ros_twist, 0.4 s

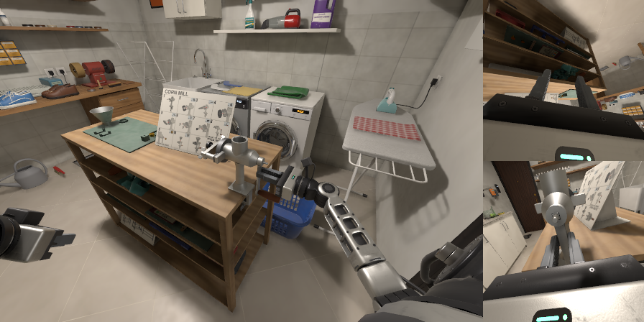R 514 -354 966, 87 49 1, 49 -87 3, 18. L 510 177 1008, 60 -10 -79, 51 81 28, 46. Base. Head -30 34. Camera 117 -45 1350, 72 -41 -56, -50 -87 0

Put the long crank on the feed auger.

right_twist: {linear: {x: -0.002, y: -0.002, z: -0.003}, angular: {x: 0.00, y: 0.00, z: 0.00}}
right_gripper: {position: 0.036}
left_twist: {linear: {x: 0.000, y: 0.000, z: 0.000}, angular: {x: 0.00, y: 0.00, z: 0.00}}
left_gripper: {position: 0.046}
cmd_vel: {linear: {x: 0.000, y: 0.000}, angular: {z: 0.000}}
head: {pan: 0.00, tilt: 0.00}
